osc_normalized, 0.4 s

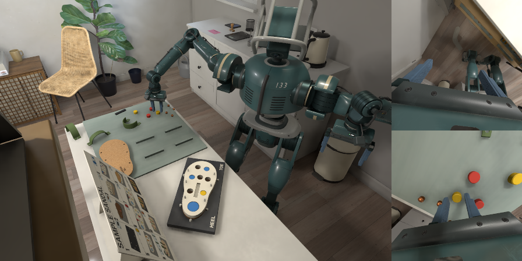R 158 -600 38, 1 0 -100, 41 -91 1, 36. L 258 343 252, 0 0 -100, 0 -100 0, 110. Base. Camera 1044 278 876, -64 -44 -63, -55 83 -2

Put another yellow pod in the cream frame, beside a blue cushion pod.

[0.001, 0.000, -0.048, 0.000, 0.000, 0.000, 0.35, 0.000, 0.000, 0.000, 0.000, 0.000, 0.000, -1.00, 0.000, 0.000, 0.000]
